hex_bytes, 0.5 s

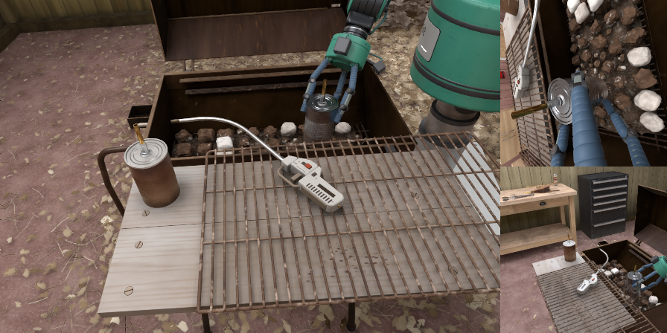R 163 534 696, -39 71 -59, -53 35 77, 88. Camera 675, -4 72 70, 100 5 0

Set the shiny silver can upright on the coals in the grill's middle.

79083687B811811807722
